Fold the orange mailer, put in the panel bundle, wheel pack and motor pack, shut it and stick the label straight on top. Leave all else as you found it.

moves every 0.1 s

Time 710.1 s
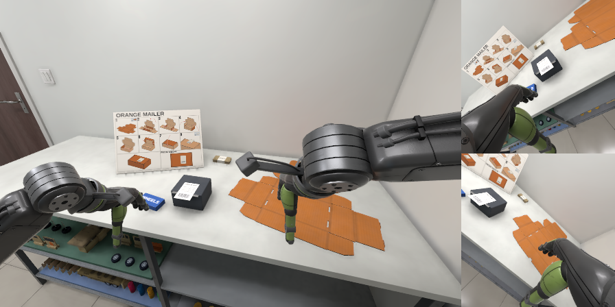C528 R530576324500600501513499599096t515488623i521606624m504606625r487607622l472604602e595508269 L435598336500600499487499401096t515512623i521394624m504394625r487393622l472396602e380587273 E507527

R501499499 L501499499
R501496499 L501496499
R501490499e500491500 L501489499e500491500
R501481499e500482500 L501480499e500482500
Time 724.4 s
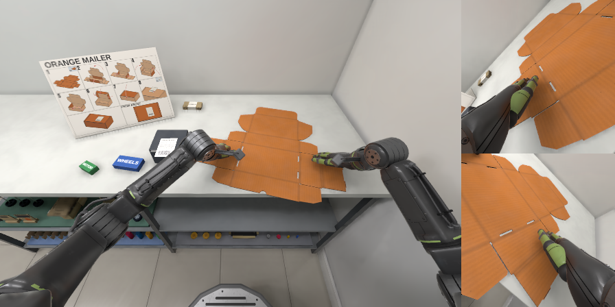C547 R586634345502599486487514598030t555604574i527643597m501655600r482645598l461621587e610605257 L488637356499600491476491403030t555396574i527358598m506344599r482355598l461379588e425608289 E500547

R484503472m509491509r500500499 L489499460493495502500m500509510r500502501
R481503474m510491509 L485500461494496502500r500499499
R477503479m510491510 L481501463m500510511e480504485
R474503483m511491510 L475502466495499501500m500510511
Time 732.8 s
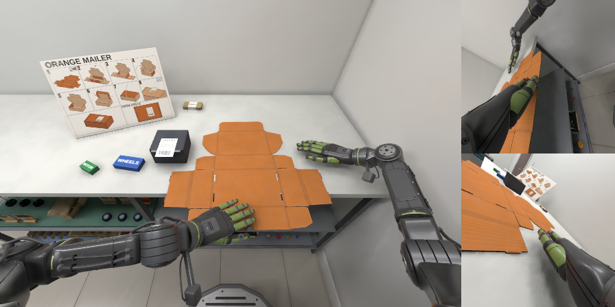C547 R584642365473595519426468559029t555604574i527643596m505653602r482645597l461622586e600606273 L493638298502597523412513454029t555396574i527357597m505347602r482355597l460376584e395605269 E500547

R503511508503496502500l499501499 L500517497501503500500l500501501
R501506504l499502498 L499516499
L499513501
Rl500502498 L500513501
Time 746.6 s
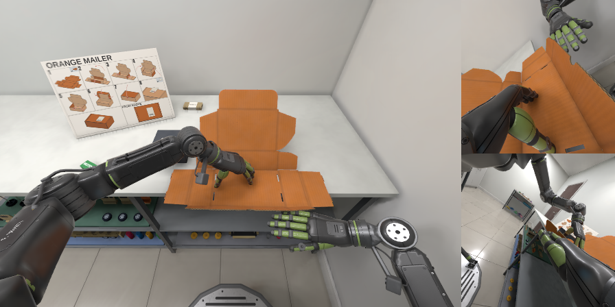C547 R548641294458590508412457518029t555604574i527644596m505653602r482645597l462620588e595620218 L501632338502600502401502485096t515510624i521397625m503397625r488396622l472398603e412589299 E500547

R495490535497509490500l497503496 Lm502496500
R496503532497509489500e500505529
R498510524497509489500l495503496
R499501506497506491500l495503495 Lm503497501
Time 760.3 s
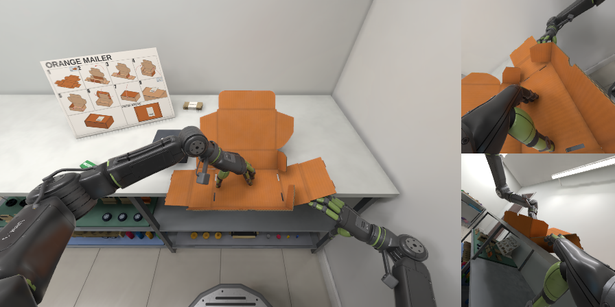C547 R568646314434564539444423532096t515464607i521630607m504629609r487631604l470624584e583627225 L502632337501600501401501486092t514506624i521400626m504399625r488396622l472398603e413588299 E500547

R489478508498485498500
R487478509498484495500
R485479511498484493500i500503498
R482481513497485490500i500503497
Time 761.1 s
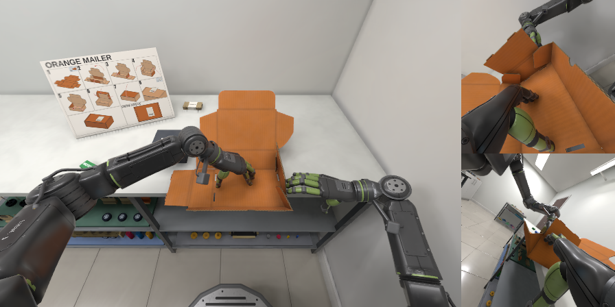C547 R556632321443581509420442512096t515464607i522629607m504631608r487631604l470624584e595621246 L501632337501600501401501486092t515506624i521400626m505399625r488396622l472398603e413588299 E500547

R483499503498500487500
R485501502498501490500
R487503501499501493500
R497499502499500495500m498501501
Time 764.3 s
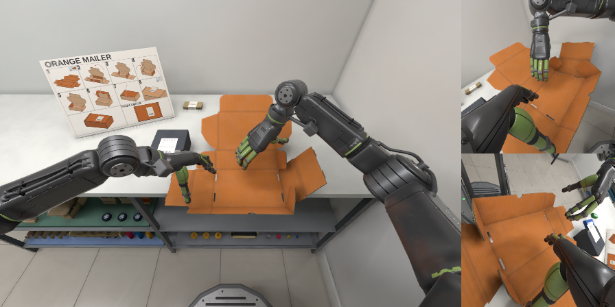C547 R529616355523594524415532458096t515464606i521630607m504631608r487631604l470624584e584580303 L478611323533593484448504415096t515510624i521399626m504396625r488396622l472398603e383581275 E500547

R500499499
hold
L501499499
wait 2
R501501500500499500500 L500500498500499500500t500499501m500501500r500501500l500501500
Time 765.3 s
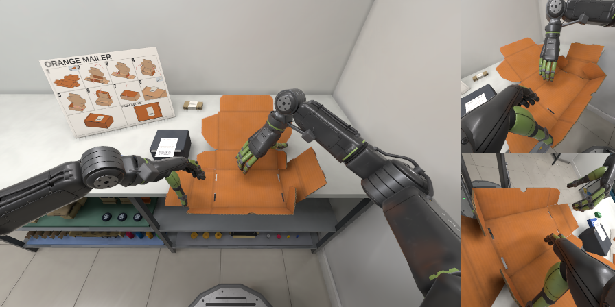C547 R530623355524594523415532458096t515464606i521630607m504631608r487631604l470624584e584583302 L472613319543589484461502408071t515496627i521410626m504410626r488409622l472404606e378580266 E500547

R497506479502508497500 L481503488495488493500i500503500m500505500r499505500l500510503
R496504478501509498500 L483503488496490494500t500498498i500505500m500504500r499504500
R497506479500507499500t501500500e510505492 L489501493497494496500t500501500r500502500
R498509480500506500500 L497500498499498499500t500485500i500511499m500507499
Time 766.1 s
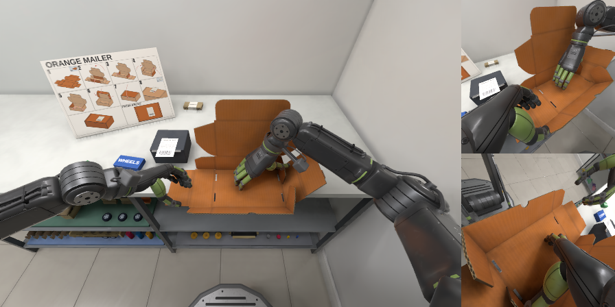C547 R528628341532592521411537475096t518463605i521630607m503630607r487631604l470624584e591588297 L466614316551585486473500404050t515484624i521420625m504418625r488415622l472413609e372575256 E500547

Rt497502502m501501501
hold
Rt496502502 Lm500499500
hold
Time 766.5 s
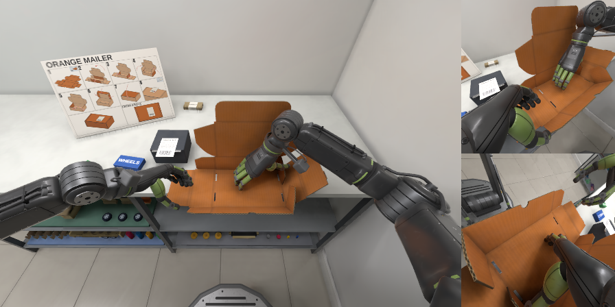C547 R528628341531593521410536475096t517463605i521630607m503629608r487631604l470624584e591589297 L466614316551585486473500404059t515490624i521416625m504416625r488415622l472413609e372575256 E500547

Rt496503502
Rt495503502m502502500
L501500501
Rm502503500 L501500502
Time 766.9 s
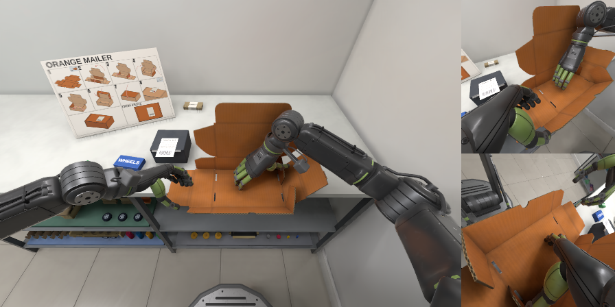C547 R528628341531593521410535475096t515463606i521630607m503629608r487631604l470624584e592589297 L466614316551585486473500404059t515490624i521416625m504416625r488415622l472413609e372575256 E500547

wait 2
Rt496503503
Rm502503500
hold
Le502510497
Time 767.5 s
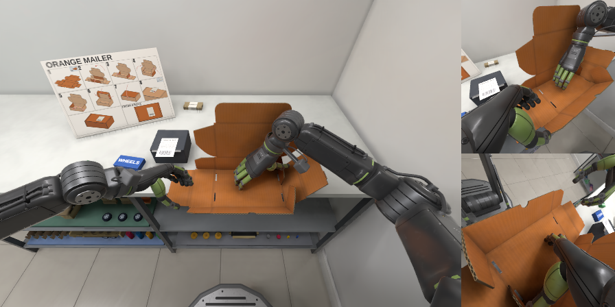C547 R528628341531593521410535475096t515463606i521630607m504630608r487631604l470624584e592589297 L466614317551585486473500404059t515490624i521416625m504416625r488415622l472413609e372575257 E500547

Rm502503500 Le504519495
Le506521495
Le507522494
Rm502504500 L500500501500499500500e509524494
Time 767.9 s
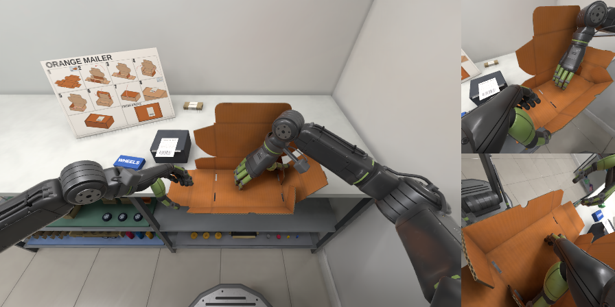C547 R528628341531593521410535475096t515464606i521630607m504630608r487631604l470624584e592589297 L466614316551585486472500404059t515490624i521416625m504416625r488415622l472413609e375584254 E500547

Le511526494
Rm502504499 Le513529493
R501508500t497503502 Le516530494
Le518529495
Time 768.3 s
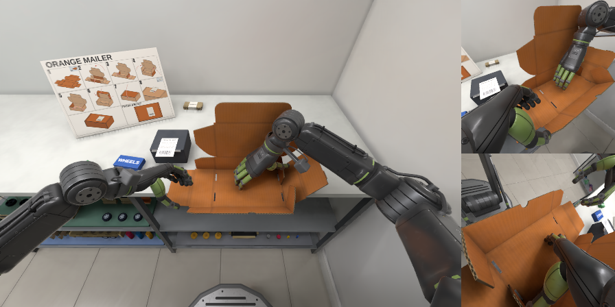C547 R528628341530593521410535475096t515464606i521630607m504630609r487631604l470624584e592589297 L466614316551585486473501404059t515490624i521416625m504416625r488415622l472413609e380596251 E500547

L500500500e512519496
hold
hold
L501503501
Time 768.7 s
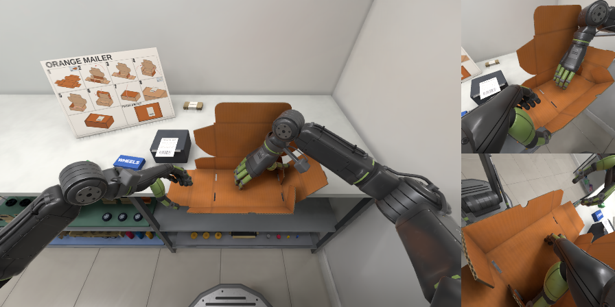C547 R528628341530593521410535475096t515463606i521630607m504630608r487631604l470624584e592589297 L466614316551585486473501404059t515490624i521416625m504416625r488415622l472413609e383601250 E500547

L501520501
L502537500
Rm501504498 L510536500499499500500
L519525502500497500500
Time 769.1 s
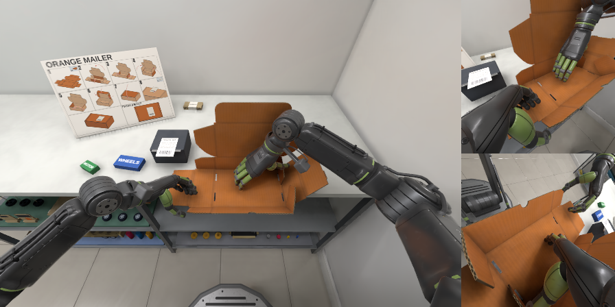C547 R528628341530593521410535475096t515463606i521630607m504630608r487631604l470624584e592589297 L469627317551585486474500404059t515490624i521416625m504416625r488415622l472413609e386605247 E500547

L524510507500494502500
L523498512500492503500
L516490519501489505500
L509486523501486506500
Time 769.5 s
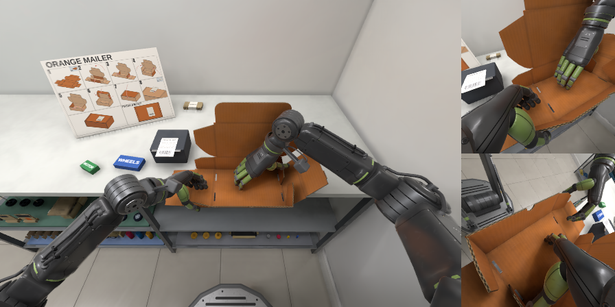C547 R528628341531593521410536475096t515463606i521630607m504631607r487631604l470624584e591589297 L477626323548588494488500401060t515491624i521416625m504416625r488416622l472413609e397614253 E500547

Rm501503500 L510487520500485507500
Rt498503503 L515490515500485506500t500499501
Rm501502500 L520491511500485505500t502498501
L524493506500486505500
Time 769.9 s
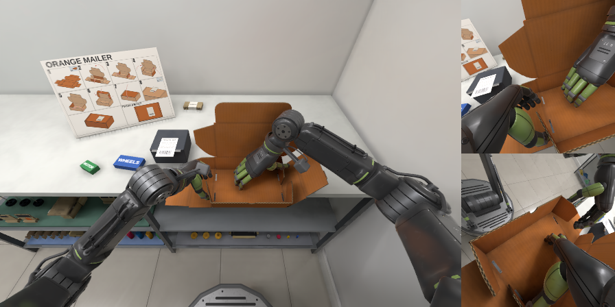C547 R528628341531593521410535475096t515463606i521630607m504631607r487631604l470624584e592589297 L482623329541591503508500400060t512491624i521416625m504416625r488416622l472413609e411619265 E500547

Rm501502500 L527498499500490504500t504498500
L528503493500494502500t505498500
Rm501502501 L524508489t505500500
L517509489
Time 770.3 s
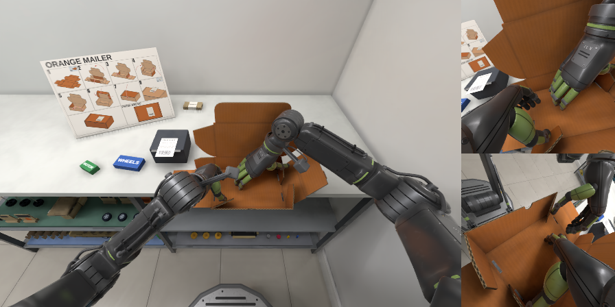C547 R528628341531593521410535475096t515463606i521630607m504631608r487631604l470624584e591589297 L493624327537593507518500402057t516488624i521416625m504416625r488416622l472413609e423622269 E500547

L500502501500501500500t502502500
Rm501501501 L484493515500503500500
L473489520503501501500t500502500
L470488517506499501500t499502500
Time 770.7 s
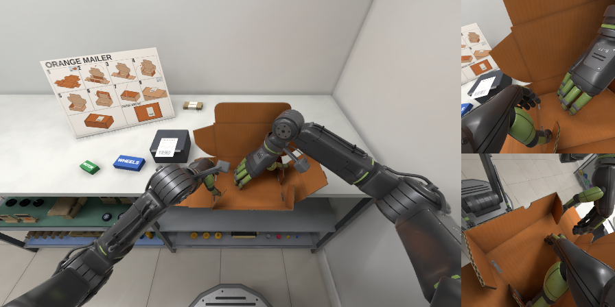C547 R528628341530593521410535475096t515463606i521630607m504631608r487631604l470624584e591589296 L486622332536593509517503401059t517490624i521416625m504416625r488416622l472413609e420621270 E500547

L468486515510496502500t498501500
Rm501501500 L466485514514493503500t498500500
Rt497504502 L468485515514491503500
Rm501500500 L473485518513489503500t499500500e488495496
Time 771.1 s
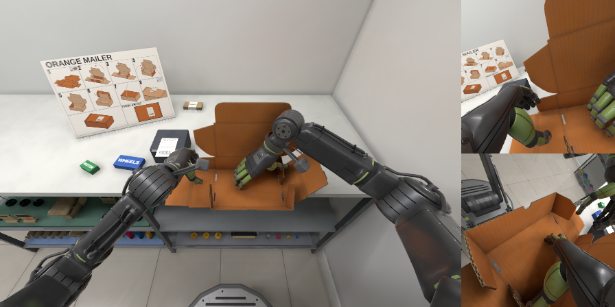C547 R528628341530593521410535475096t515463606i521630607m504631608r487631604l470624584e591589297 L472615340530590531527523406059t516490624i521416625m504416625r488416622l472413609e411618266 E500547

L488489524512488504500
L502497528511489504500
Rt498504503 L511512521507492502500
L514525510502496501500
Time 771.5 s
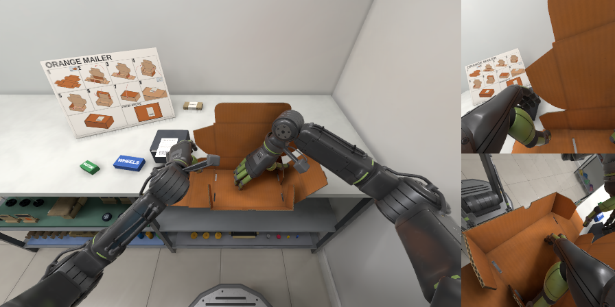C547 R528628341530593521410535475096t515463605i521630607m504631607r487631604l470624584e591589296 L472617350521586546538536415060t515490624i521416625m504416625r488416622l472413609e415620268 E500547

L515530505500498500500
Rm501500502 L513528502
L509517486495503498500e498503492
Rt499505504 L506505471490508497500
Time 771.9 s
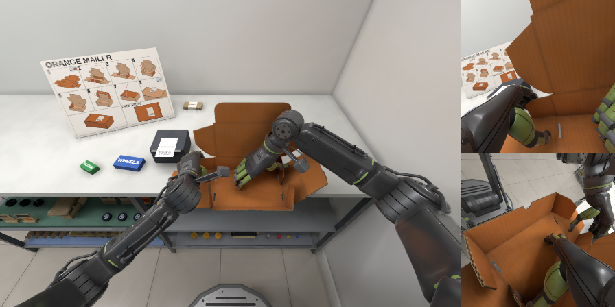C547 R528628341530593521410535475096t515463605i521630607m504631608r487631604l470624584e591589296 L477627348522588543538533413060t515490624i521416625m504416625r488415622l472413609e419623264 E500547

L506500467488510496500
L510500471488511496500
L520501480487510496500i499503500
Rm501500501 L527501489487508496500
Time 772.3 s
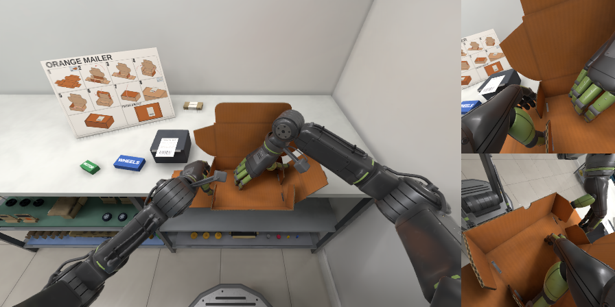C547 R528628341530593521410535475096t515463606i521630607m504631608r487631604l470624584e592589297 L484627335534592520524512404061t515490624i520413625m504416625r488415622l472413609e417622263 E500547

L531500499489503497500i500504501e526500521
L532501507491499498500i501506501e531499523
L527501513494500499500
L520500513497503500500
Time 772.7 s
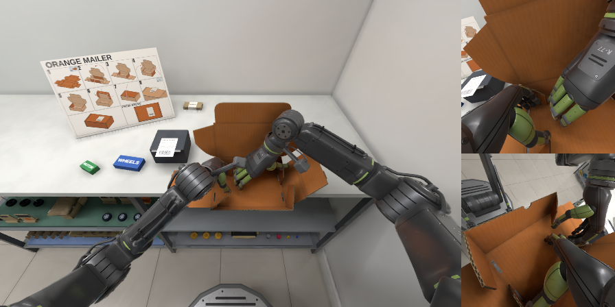C547 R528628341530593521410535475096t515463606i521630607m504631608r487631604l470624584e591589297 L495628337536593509523500403058t514490624i520418626m504416625r488415622l472413609e428622272 E500547

L507488502499504503500i501500500
L497475490499504507500i501499500
L493471487500506508500i500498500
Rt498505504m501499501 L493473490501509507500i500497499
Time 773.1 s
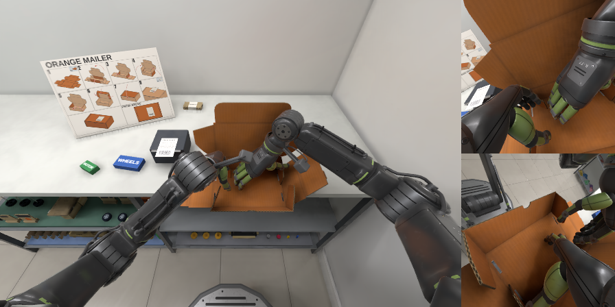C547 R528628341530593521410535475096t515463606i521630607m504631608r487631604l470624584e591589297 L495618334528596505515501401058t515490624i521418626m504416625r488415622l472413609e431619279 E500547

L493477496502513507500
L495479499503515506500i500499500
Rm501499502 L496479500503516505500
L496480500504517505500
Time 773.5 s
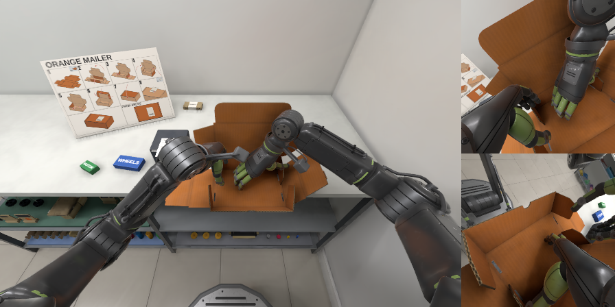C547 R528628341530593521410535475096t515463606i521630607m504631608r487631604l470624584e591589297 L493610333521598504495505400059t515490624i521416625m504416625r488415622l472413609e428613285 E500547

L495483499505516504500
L494487496505516503500
Rt498506504 L494491493506516501500e478495496
L493495490506515499500
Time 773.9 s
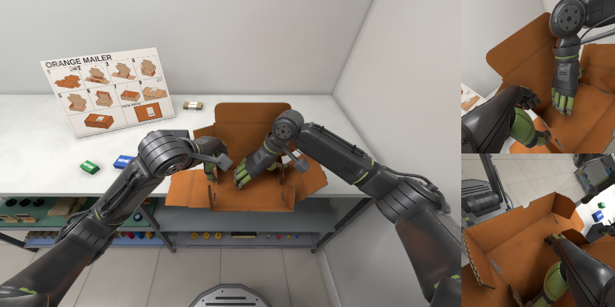C547 R528628341530593521410535475096t515463606i521630607m504631608r487631604l470624584e591589296 L490604331518598508467514407059t515490624i521416626m504416625r488415622l472413609e420609286 E500547

L492499488507515497500
L491501487508515497500
L491502486508515497500
L491502485508515496500
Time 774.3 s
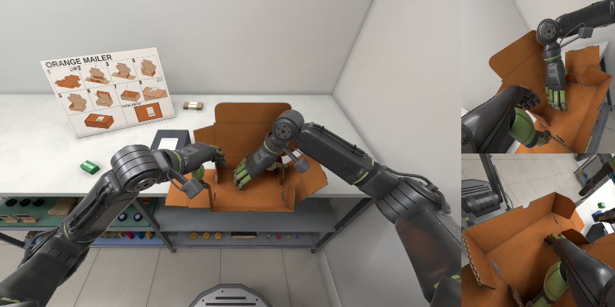C547 R528628341530593521410535475096t515463606i521630607m504631608r487631604l470624584e591589297 L487604325525596515448526419059t515490624i521416626m504416625r488415622l472413609e408611276 E500547

L492503485507515496500
L492503486507515497500
L492503486508515497500
Rt499506505 L491503486508515497500
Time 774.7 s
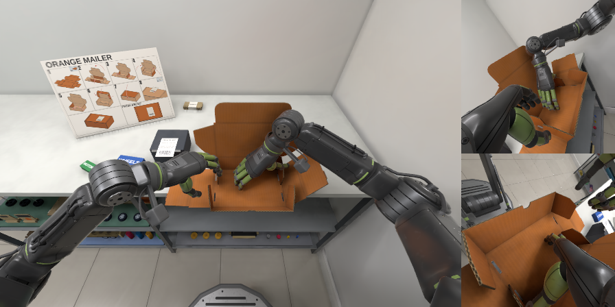C547 R528628341530593521410535475096t515463606i521630607m504630608r487631604l470624584e591589297 L484605319534592519432538437059t515490624i521416626m504416625r488415622l472413609e396609264 E500547

L491503486508516497500
L492503487508516497500
L492502487507515496500
L493502488507514497500
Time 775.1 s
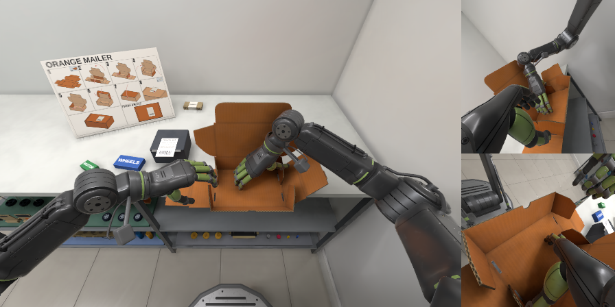C547 R528628341530593521410535475096t515463606i521630607m504630608r487631604l470624584e591589297 L480606312544588520422548459059t515490624i521416626m504416625r488415622l472413609e384601254 E500547

L496501493505509498500
L499500498
hold
Rm501499501
hold
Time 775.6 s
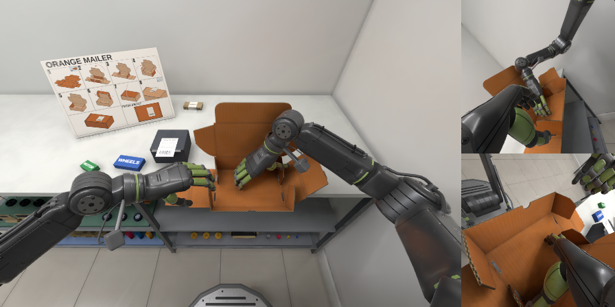C547 R528628341530593521410535475096t515463606i521630607m504630608r487631604l470624584e591589297 L480606311546586521421550465059t515490624i521416626m504416625r488415622l472413609e381598251 E500547

Lt516494501i500490499m500496501r500499500
Lt543470494i502469493m500481502r499489500l499497499
Lt553446477i504457484m500457495r497469496l496490497
Lt534431460i505457475m500442479r496452484l491475487
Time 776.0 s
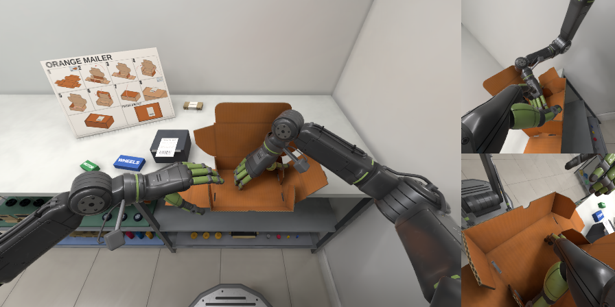C547 R528628341531593521410535475096t515463606i521630607m504630608r487631604l470624584e591589297 L480606311546586521421550465056t568450611i524378614m504381624r486392620l469406607e381598251 E500547

Lt500435456i503475483m501456477r496460482l490470479
Rt498506504 Lt484459472i501489491r498480487
Rm501499502 Lt488483488i501495494m500493493r499491491
Lt491495499m500497497r499493493l499496495
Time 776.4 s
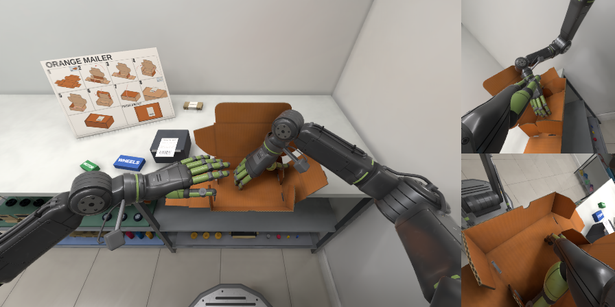C547 R528628341530593521410535475096t515463606i521630607m504630608r487631604l470624584e591589297 L480606311546586521421550465030t561398574i527359599m504348603r483359602l461379587e381598251 E500547

Rt498506505 L501503501t495497499r500494494
L502520505500501500500
L504539508500502500500t498499500i500499500
L505545509500502500500t501501500
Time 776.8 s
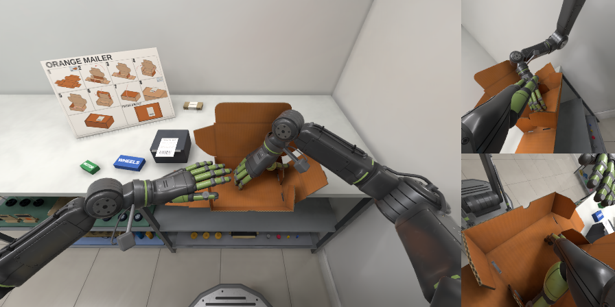C547 R528628341530593521410535475096t515463606i521630607m504630608r487631604l470624584e591589297 L480615313546586520421550466030t556396574i527356596m504347602r483355597l460378585e383601250 E500547

L504543508500502500500
L503535505t499500500
L501525503i500499499
L501514508
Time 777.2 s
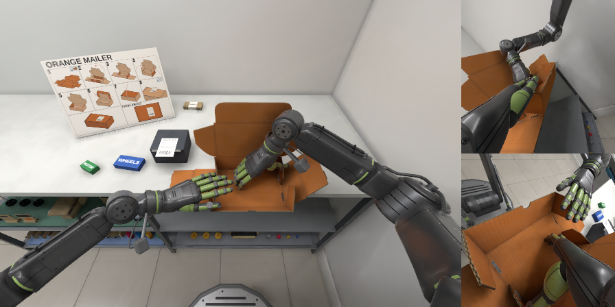C547 R528628341530593521410535475096t515463606i521630607m504630608r487631604l470624584e591589297 L481631316547586519420551467030t555396574i527356596m504347602r483355597l460378585e387606248 E500547

L501508515i500499498
L502506519
L502505519i500501500
L501507518499500501500t499500500i500501501
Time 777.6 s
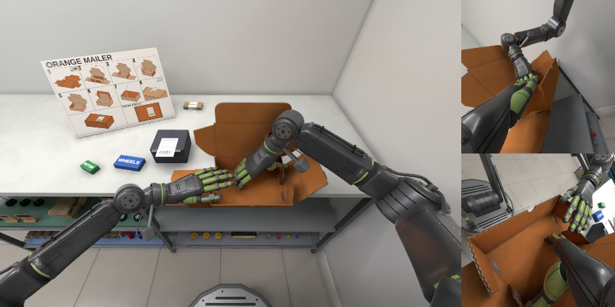C547 R528628341530593521410535475096t515464606i521630607m504630608r487631604l470624584e591589297 L482633324547586519421551467028t556395573i527358599m504347602r483355597l460378585e390609252 E500547

L501510516498501501500i500499498
L502512513495505500500t499501503i500497496
L504511509491509499500i500497496
Rt499506504 L505510504490513498500
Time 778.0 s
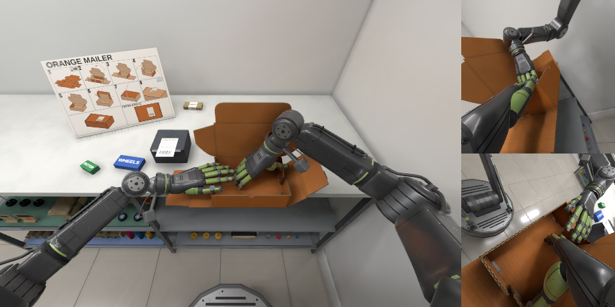C547 R528628341530593521410535475096t515464606i521630607m504630608r487631604l470624584e591589297 L483634328550586509420551469026t553394572i526359600m504347602r483355597l460377585e395610260 E500547

L504508500492514498500t501502504l500499500
L502506498495509500500t502503504
Lt502503504l500502503
Lt501503504l500505506
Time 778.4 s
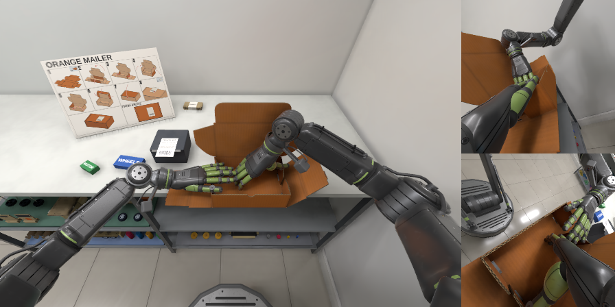C547 R528628341530593521410535475096t515463606i521630607m504630608r487631604l470624584e591589297 L484634328553584497418551476028t555396574i526359600m504347602r483355597l459373580e398611265 E500547

Ll501505506
Ll501505506
hold
Lt501501502l501504505
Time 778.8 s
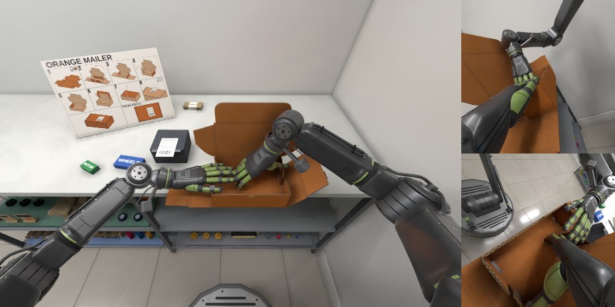C547 R528628341530593521410535475096t515463606i521630607m504630608r487631604l470624584e591589297 L484634328553584497418551476029t555397575i526359600m504347602r483355597l460376583e398611265 E500547

Ll501505505
R503500500t500502502i500489509m501489509r500489509l502490510 Lt501501501l501505506
R505484500499500499500t500501501i500488510m500488510r500488510l502489511
R507469498498503501500i500488509m500486510r500488509l501488510
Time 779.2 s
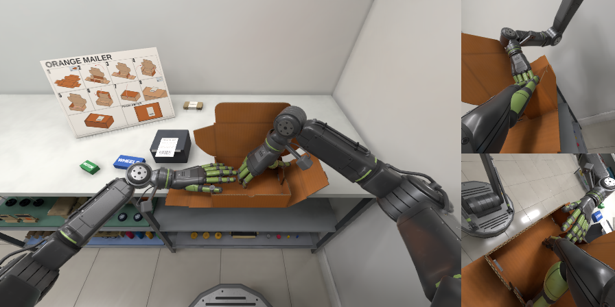C547 R529623340531593520410535475096t515465607i521620616m504620617r487620613l472612597e592587296 L484634328554584497418551476029t557397575i526359600m504347602r483355597l460376583e398610264 E500547

R506462494496508505500t500499499i500488508m500487508r500488508l500489508
R504464490494512507500i500488507m500487507r500488507l500486509 Lt499500501l500506506
R503465490494514508500i500488506m500488504r500488505
R507467491494514508500i500488504m500488502r500489502l500491504 Ll500506506
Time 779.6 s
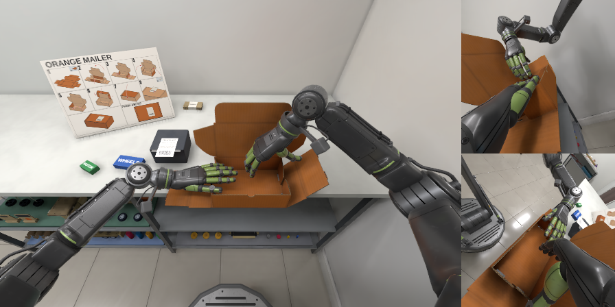C547 R531608336522597507403523490096t515464606i521605624m504604625r488605621l472597606e596583296 L484634328554584497418552476029t557396574i526359600m504347602r483355597l460377585e398611264 E500547

R514470492495514508500i500490502m500490501r500489501l500493503 Lt500501501l500506506
R525476495496512509500i500489501m500487501r500487500l500491502 Ll500505506
R538483499498510509500i500488500m500488500r500487500 Lt499501502
R548487502500509509500i500489500m500489500r500489500
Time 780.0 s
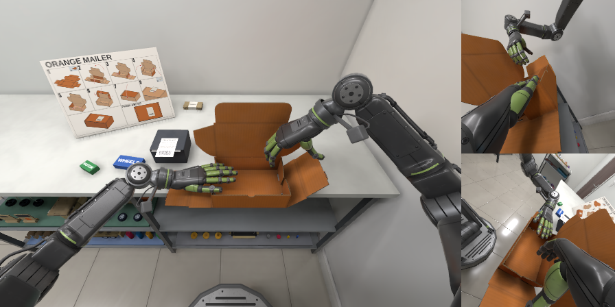C547 R543599335510600500401510506096t515464606i521589626m504589625r488589621l472586609e606581289 L484634328554584498418552476029t556396574i526359600m504347602r483355597l460377584e398611264 E500547

R553489503500509509500t500505504i500499500m500500499r500497500l500503500 Lt498500502
R546492508501510509500t501519512i500492500m500497499r500498500l500501500
R530496518502510510500t500505505i500497500m500497500r500498500l500499500 Lt499500501
R520501517502507511500t500506504 Lt500501501
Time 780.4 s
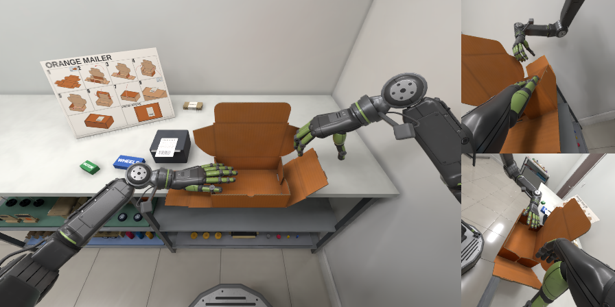C547 R559596340494600502402494520094t515474616i521583626m504584625r488585621l472587609e616580278 L484634328554584498418552476029t556396575i526359600m504347602r483355597l460377585e398611264 E500547

R521505501502501513500t500512506l500499500e513503477 Lt501501501
R524507487503496515500t500512507e517503468 Lt500500501
R525507483504494515500t500509504 Lt499500501l500506507
R525507484504494516500t500514503 Lt500500501
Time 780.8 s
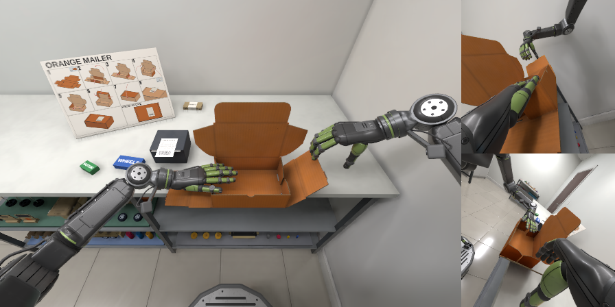C547 R569599335472596506405471514081t515487623i521584626m504584625r488584621l472586609e622582266 L484634328554584498418552477029t556396575i526359600m504347602r483355597l460376584e398611264 E500547

R524507486504494516500 Lt497500501
R523509487504494515500t500514501 Lt499500501
R521510489504495515500t500513500 Ll501507507
R515515491504496515500t500508500i500499500
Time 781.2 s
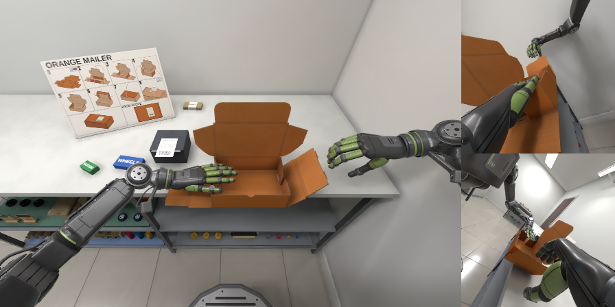C547 R578603330449586508414449504063t515505624i521584626m504584625r488584621l472586609e624585257 L484634328554584498418552477029t556396575i526359600m504347602r483355597l460377585e398611264 E500547

R506525494503498514500t500518500i500490499m500495499 Lt500501501
R499533498501499513500t500503500i501500500m500501500e490521497 Lt501501501
R495536500500500513500m500502500e487522501 Lt500500501
R494529500500500510500
